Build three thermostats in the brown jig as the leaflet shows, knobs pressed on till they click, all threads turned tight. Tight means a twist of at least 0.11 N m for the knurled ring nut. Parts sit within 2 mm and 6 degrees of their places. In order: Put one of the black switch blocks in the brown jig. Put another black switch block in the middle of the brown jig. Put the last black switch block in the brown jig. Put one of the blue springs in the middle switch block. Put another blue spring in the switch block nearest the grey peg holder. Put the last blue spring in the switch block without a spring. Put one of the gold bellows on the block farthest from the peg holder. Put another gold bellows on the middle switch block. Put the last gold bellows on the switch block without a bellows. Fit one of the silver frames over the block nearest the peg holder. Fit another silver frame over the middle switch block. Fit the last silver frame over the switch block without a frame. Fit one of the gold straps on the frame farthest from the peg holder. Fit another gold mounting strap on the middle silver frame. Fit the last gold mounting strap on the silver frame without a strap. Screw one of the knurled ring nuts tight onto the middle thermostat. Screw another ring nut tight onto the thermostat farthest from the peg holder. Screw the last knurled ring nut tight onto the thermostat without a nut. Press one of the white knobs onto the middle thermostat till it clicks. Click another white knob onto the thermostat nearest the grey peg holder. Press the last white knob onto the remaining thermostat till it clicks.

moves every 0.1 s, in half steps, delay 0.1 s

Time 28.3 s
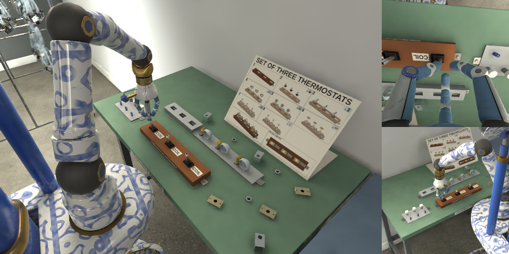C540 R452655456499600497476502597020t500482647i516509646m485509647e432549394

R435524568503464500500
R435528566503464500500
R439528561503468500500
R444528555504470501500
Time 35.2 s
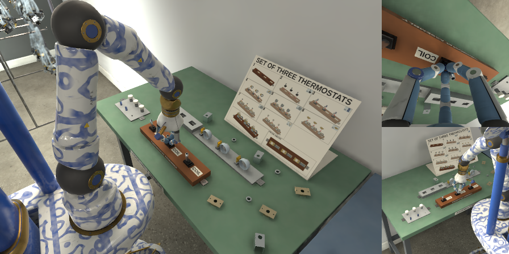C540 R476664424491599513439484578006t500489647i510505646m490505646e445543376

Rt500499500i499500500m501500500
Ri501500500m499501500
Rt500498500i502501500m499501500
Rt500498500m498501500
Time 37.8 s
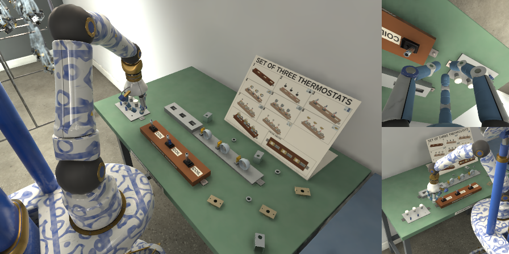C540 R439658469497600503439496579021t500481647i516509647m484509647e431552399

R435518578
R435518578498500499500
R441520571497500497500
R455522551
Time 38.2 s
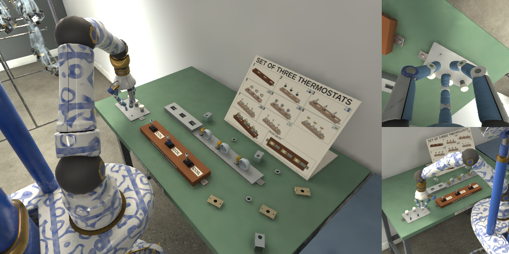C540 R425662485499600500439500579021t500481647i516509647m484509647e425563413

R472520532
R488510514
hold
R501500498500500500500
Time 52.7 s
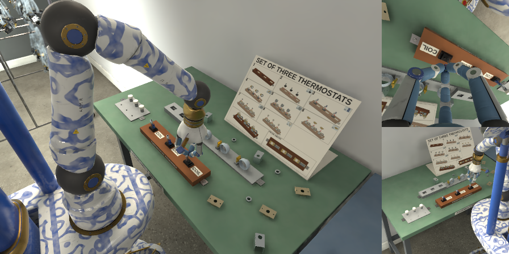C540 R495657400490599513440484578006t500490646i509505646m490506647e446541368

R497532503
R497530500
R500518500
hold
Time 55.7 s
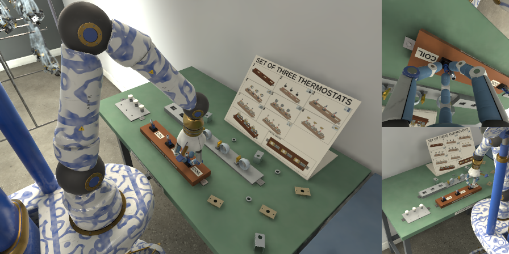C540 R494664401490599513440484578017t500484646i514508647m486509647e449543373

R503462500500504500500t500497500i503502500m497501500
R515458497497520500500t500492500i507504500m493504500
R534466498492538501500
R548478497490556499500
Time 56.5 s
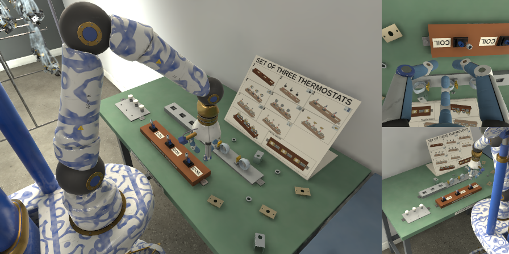C540 R510655399497600506501494600033t500476646i521512647m479512647e451544376

R558500495494572495500
R558502495494572492500e517520544
R559502493494570492500e517524547
R558500495497570492500e519526543
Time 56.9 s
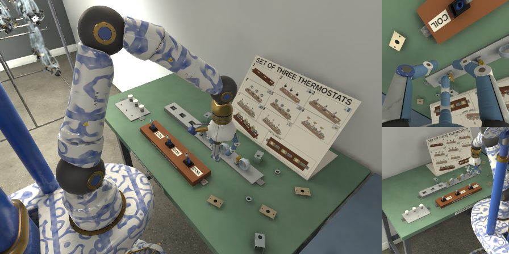C540 R523655398503600501552497585033t500476646i521512647m479512647e455549385

R559500493498572490500
R558502495498570490500
R559504496499570489500
R558508495501568487500
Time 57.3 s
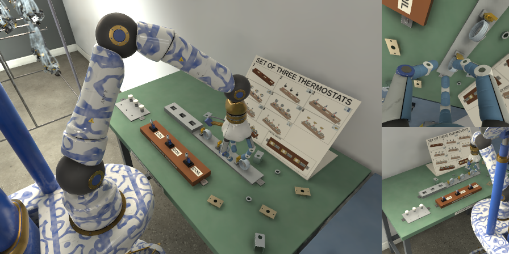C540 R536656397509600496588494547033t500476646i521512647m479512647e460555393

R552512492502564489500
R535520496502544491500
R518526497500522494500
R506518500500508497500
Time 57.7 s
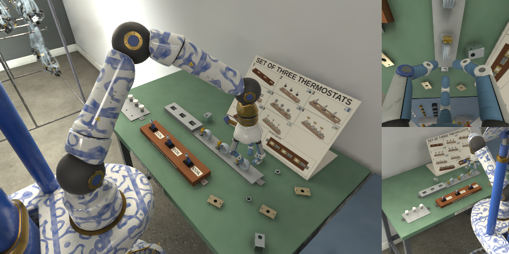C540 R545660396513599492598488515033t500476646i521512647m479512647e465562400

hold
hold
hold
R499510502502502501500
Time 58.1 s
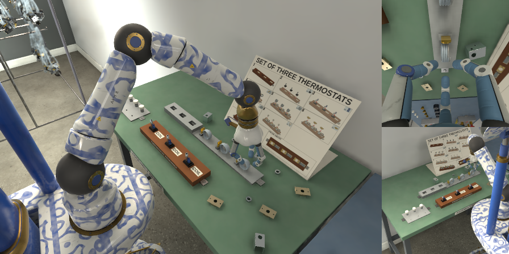C540 R545661396513599492598488514033t500476646i521512647m479512647e465562400

R496522505503502503500t500502500i498499500m502499500
R497530503t500503499i496498498m505497498
R499532502502502501500t500501500i499499500m501499500e509516514
R499526502t500502500i497498499m503498499e508514512
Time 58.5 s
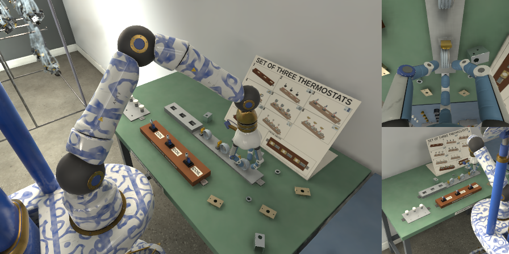C540 R544667397512599494599489512027t500478646i519511646m482511646e467565401

R499518502t500500501i501501501m499501501
hold
hold
R500500500m499500500
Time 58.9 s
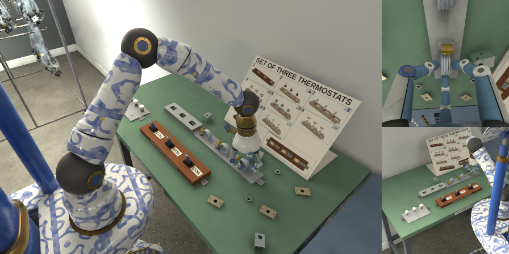C540 R544669397512599494599489512029t500478647i519511647m481511647e468566402

Rt500505500i496497500m504497500
hold
Rt500505500i495497500m505497500
Rt500505500i495498500m505497500
Rt500505500i495498500m505497500
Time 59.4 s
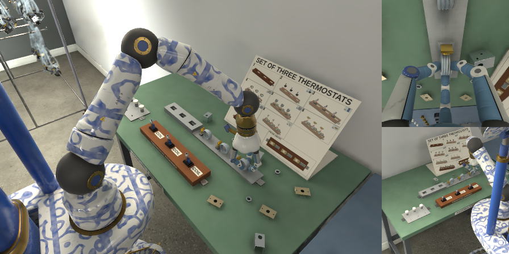C540 R544669397512599494599489512016t500484647i514508647m486508647e468566402

Rt500505500i495497500m505497500
Rt500505500i495497500m503498500
Rt500505500i495497500m500500499
R500500500t500506500i495497500m500500499
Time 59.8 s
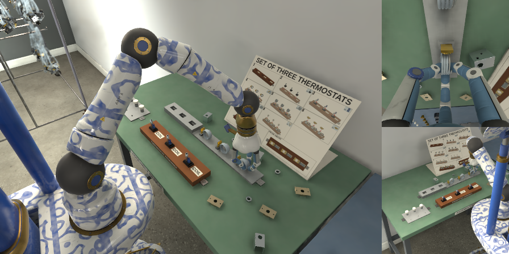C540 R544669397512599494599489512007t500490647i509505647m488507648e468566402

Rt500501499i495497499
Rt500503498i496497497m507496497
Rt500506496i492496494m512493494
Rm511494495
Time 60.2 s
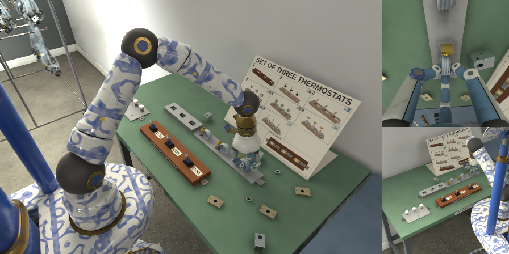C540 R544669397512599494599489512003t500492647i507503646m489507647e468566402

hold
Ri493498496
hold
hold
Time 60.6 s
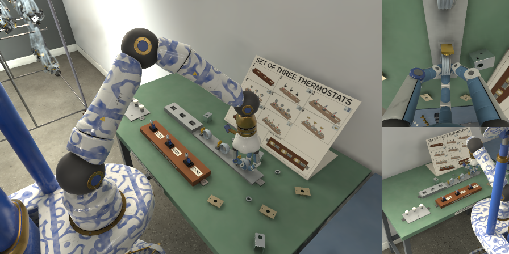C540 R544669397512599494599489512003t500492646i507503646m489507647e468566402

R497482500m509493495
R490464499
R461456496498498499500
R433460492497498497500i493499497
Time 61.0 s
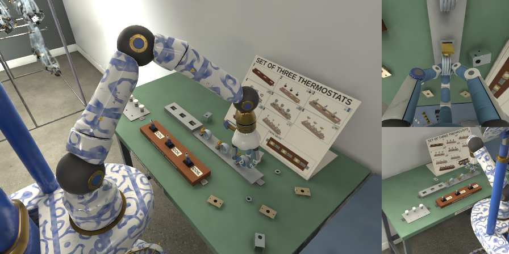C540 R541663397512599494599489512003t500492646i507503646m489507647e463561400

R411466489498498496500t500506497i492499497
R401472489498498496500t500507496i491498496m511492494
R397474487497498497500t500508496i490497495m512491493
R394478488497498497500e410456445
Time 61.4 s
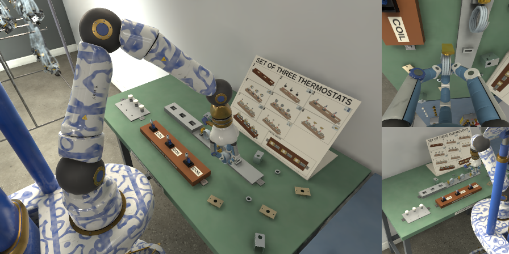C540 R520657394516599493598485514003t500492646i507503646m489506647e445549391

R397488487497498497500e419462440
R406502490497498497500e436472442
R440522493i490498495
R477536496
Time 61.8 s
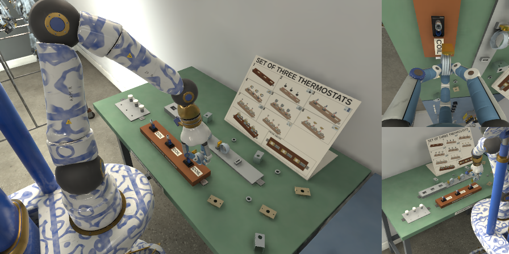C540 R502658391518598492597483516003t500492646i507503646m489506647e432543380

R498526499t500507496i491499496m510492494
Rt500506497i492500497m509493495
Ri493500497
hold
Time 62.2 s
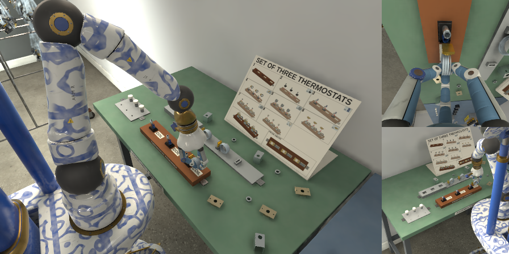C540 R501661391518598492597484516003t500492646i507503646m489506647e433544383

hold
R497508500500496503500
R497516500499494504500m509492494
R500516500
R500514500i493501497
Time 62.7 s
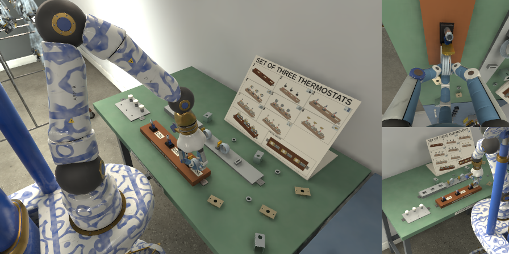C540 R501663391516598492597486518003t500492646i507503646m489506647e435545385

R500514497
R501512498
R500506500
hold
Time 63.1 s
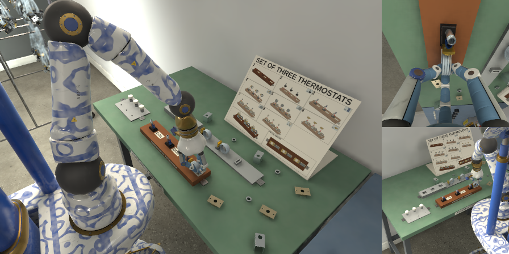C540 R501666391516598491597486518003t500492646i507504646m489506647e436546386

Ri492500497m511492494
Ri494500497m510492494
Rt500504498i495500498m508494496
Rt500501499i498500499m503498498
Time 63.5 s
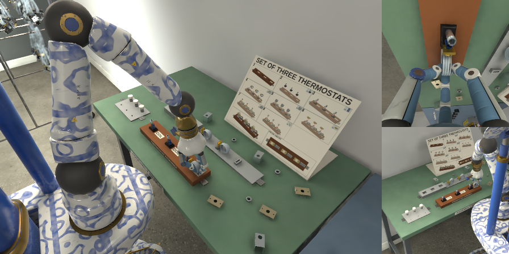C540 R501666391516598492597486518003t500492646i507504646m489506647e436546386

Rt500499500i501500500m499500500
Rt500499500i501501500m499500500
Rt500498500i502501500m498501500
Rt500497500i502501500m498501500
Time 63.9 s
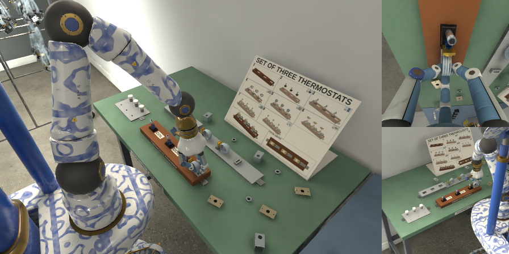C540 R501666391516598492597486518006t500491646i508504646m487507647e436546386

Rt500493500i506503500m495503499
Rt500488500i510506500m492505499
Rt500489500i511506500
Rm496502500
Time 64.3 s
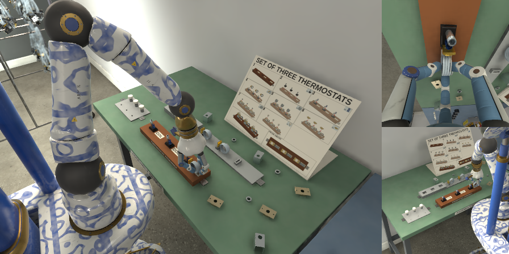C540 R501666391516598492597486519026t500479646i517509646m481511646e436546386

Rt500497500
hold
hold
hold
R502480501
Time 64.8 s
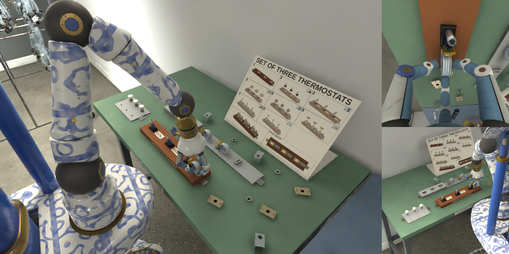C540 R501666391516598492597486518032t500476646i521511646m479512646e436546386

R502458501t500499500i501501500
R506446505
R518446516
R542464540499502502500
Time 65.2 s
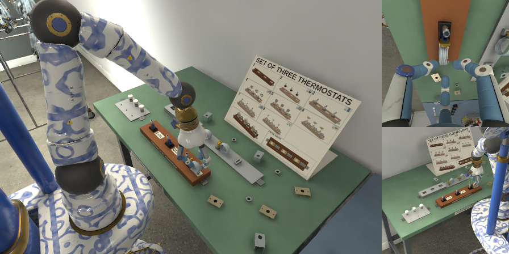C540 R503656393516598492597486519033t500476646i522512646m479512646e433543380

R564488558500504503500
R574510567e547544589
R575520566502502501500e553550583
R573524566504504501500e556552570
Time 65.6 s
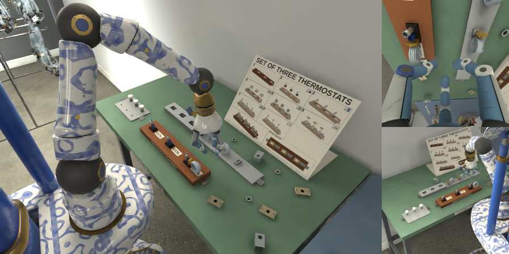C540 R517656406514599491598488516033t500475646i522512646m479512646e442552397

R568526562
R551524545503502500500
R530520526
R514512512
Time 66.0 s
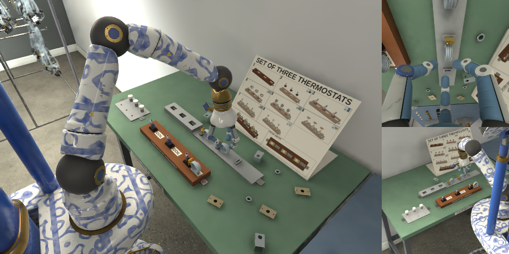C540 R529660416513599492598488514033t500475646i522512646m479512646e451561406

R505504504
hold
hold
R498510499503500503500
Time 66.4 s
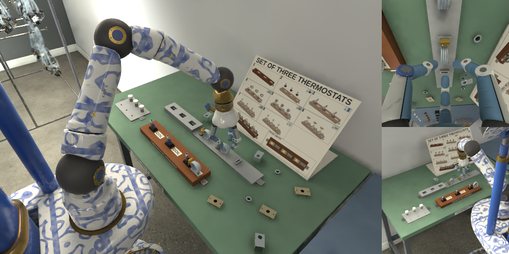C540 R529661417513599492598488514033t500475646i522512646m479512646e452561406

R500522497503502505500t500502500i499499500m501500500
R500530497i498499499m503499499
R498532499t500505498i494497498m507496497
R498526499t500499500i500501500m500499500
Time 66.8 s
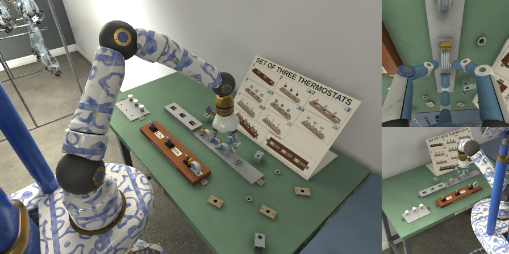C540 R529667417511599494599490513027t500478646i519511645m482510645e454563407

R501518498t500502499i497499499m502498499
R500510500t500499502i501501502m497502502
R500502500t500501500i499499500m501500500
Rt500504498i495497498m506497498
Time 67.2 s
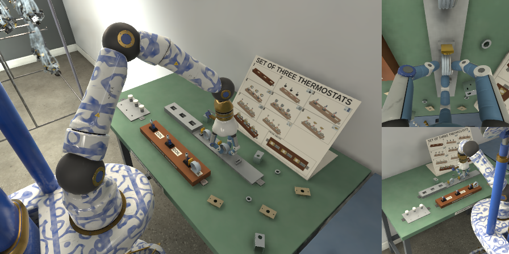C540 R529669417511599494599490513027t500478646i519511646m482510646e455564408

Rt500502500i499499501m501500501
Rt500502501i499499501m502499501
Rt500501502i499499502m501499502
Rt500504501i497498501m503498501
Rt500505500i496498500m504498500
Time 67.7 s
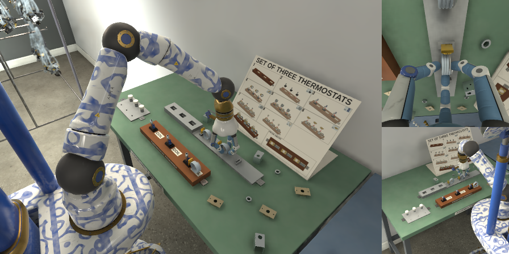C540 R529669417511599494599490513020t500482647i516509647m485508647e455564408

Rt500506500i495497500m505497500
Rt500506500i495497500m505497500
Rt500505500i495497500m505497500
Rt500506499i495497499m500500499
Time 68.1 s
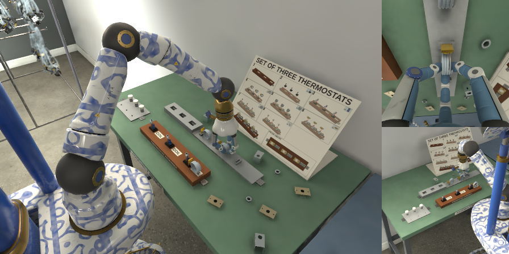C540 R529669417511599494599490513008t500489647i511506647m489506648e455564408

Rt500502499i497499499m504498498
Rt500504498i494496496m509495495
Rt500504497i492496495m513493493
Ri493497496m512493494
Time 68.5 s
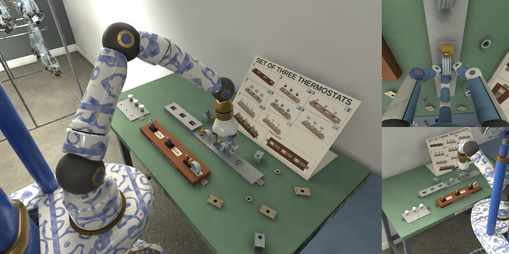C540 R529669417511599494599490513004t500492646i509504646m489506647e455564408

Ri493499497
Rt500504498
Ri493500497m511494494
hold
R499496502
R497482500
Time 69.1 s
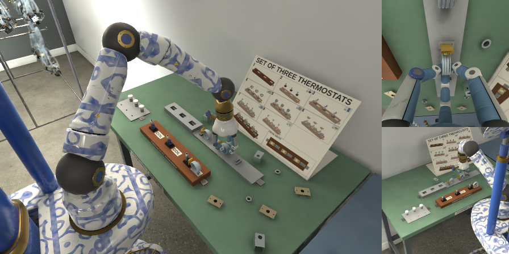C540 R529669417511599494599490513003t500492646i508503646m490506647e455564408

R492468501
R463464500t500505498i492501497m512492493
R433470498500500497500i493498497m510494495e436464479
R410478496498500496500e422460474
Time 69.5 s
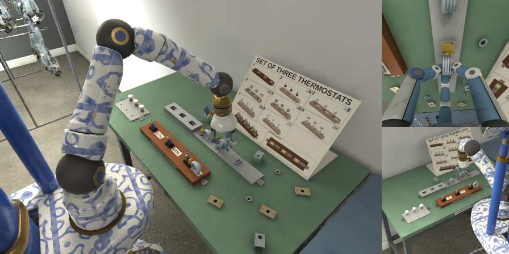C540 R524663417511599494599489513003t500492646i508503646m490505647e447558404

R400486496498500496500t500506497i492497495m512494493e420462467
R399490494498500496500t500507496i490496494m513493492
R398492496498500496500m514493492
R399492497497500497500
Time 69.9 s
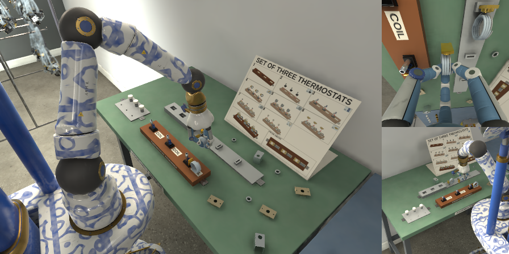C540 R502660415515599494598486513002t500492646i508502645m490506647e430550395

R408494497497500497500m513492492
R429502496497500497500i490498495
R453508499
R480508501t500506497i492499497m511493494
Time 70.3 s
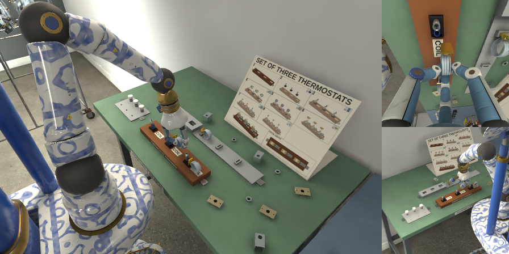C540 R485660414518598492598483514002t500492646i508502645m490506647e420547388

Rt500505498i494500498m510494495
hold
hold
hold
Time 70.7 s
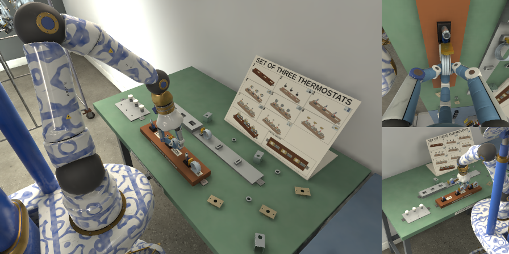C540 R483661414518598492598484514003t500492646i508502645m490506648e420547388

R498506499496502499500
R497512497493504499500
R498514499494502498500
R500514500
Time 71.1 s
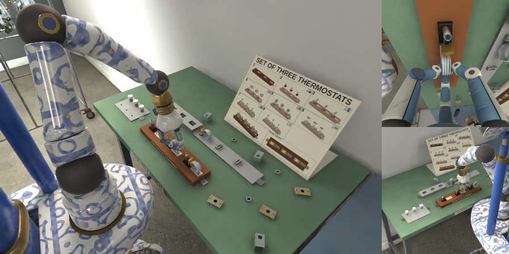C540 R483663414519597488598483513003t500492646i508503646m490506648e418549392

R500514500500500500500
R500514500
hold
Rt500505497i493501497m510493494
